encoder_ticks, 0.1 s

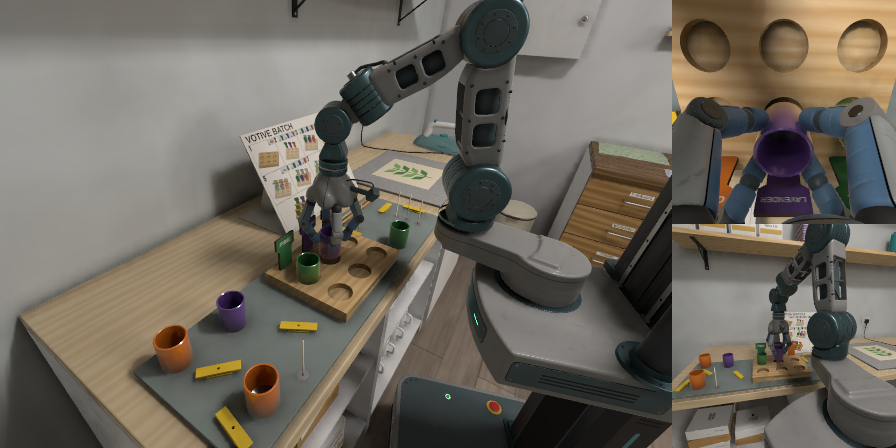R joints 24 -29 2 129 0 50 -20, 495 -40 104, -1 0 -100, 90 43 0, 46, tips 0 -33 157, 33 0 157, 0 32 157, -33 0 157. Torso joints 572. Camera 357 580 520, 17 -84 -52, -97 -23 5
2321,1715,2072,3511,2046,2613,1818,46,0,-33,157,33,0,157,0,32,157,-33,0,157,572

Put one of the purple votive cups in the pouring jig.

2320,1711,2073,3523,2053,2593,1818,31,0,-24,154,18,0,152,0,17,152,-17,0,152,572
